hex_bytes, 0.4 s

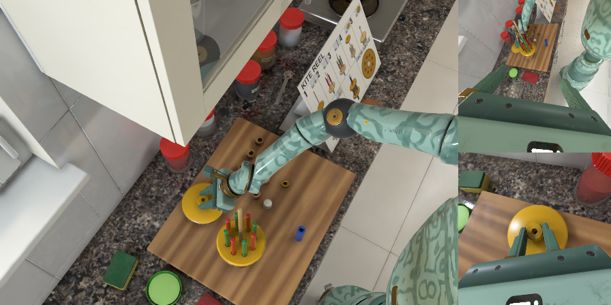R -116 1244 504, -65 76 1, 2 0 100, 31. L 34 814 -38, 4 67 74, 83 39 -39, 110. Camera 1325, -3 88 47, 100 3 0

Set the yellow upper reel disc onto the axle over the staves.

8E57F66D6800800800CF3800800800800800800000
